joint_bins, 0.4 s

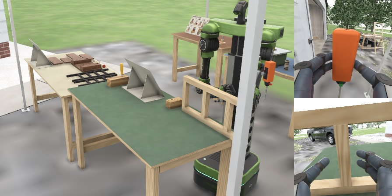R joints -67 -11 124 -68 -48 149, 433 53 961, 96 -29 0, -29 -96 0, 59, tips 0 -39 146, 12 38 147, -12 38 147. L joints 13 41 127 -12 -83 97, 616 477 1284, 43 90 -12, 90 -43 0, 35, tips 0 26 144, 12 -26 146, -12 -26 146. Torso joints 500. Base. Camera 2264 1105 1815, -68 -62 -38, -67 74 0

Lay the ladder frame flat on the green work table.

154 131 125 149 152 113 120 128 128 128 128 128 128 128 128 128 128 128 128 128 128 128 41 128 128 129 128 129 127 128 128 128 128 128 128 128
